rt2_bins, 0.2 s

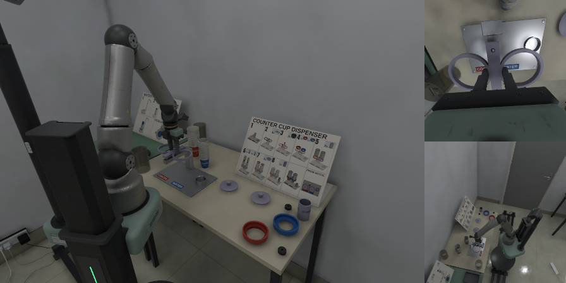R 421 -50 154, 0 0 -100, -50 -87 0, 32. Base. Camera -568 -453 700, 88 19 -44, 19 -98 -5

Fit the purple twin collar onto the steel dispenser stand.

0 128 128 124 128 128 128 255 128 128 128
